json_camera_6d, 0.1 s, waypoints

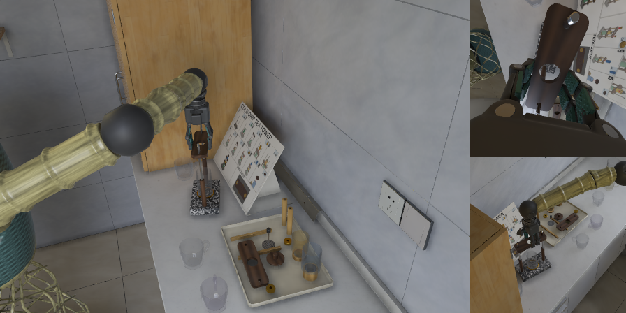R -124 -51 1449, 4 85 52, 100 -4 -1, 55. Camera 1775, -4 -84 -53
{"arm": {"position": [-0.124, -0.051, 1.449], "rotation": [-0.008, -0.521, 0.854, 0.999, -0.037, -0.013], "gripper": 0.055}}

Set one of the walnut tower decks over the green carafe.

{"arm": {"position": [-0.122, -0.015, 1.471], "rotation": [-0.013, -0.521, 0.853, 0.996, -0.084, -0.036], "gripper": 0.047}}
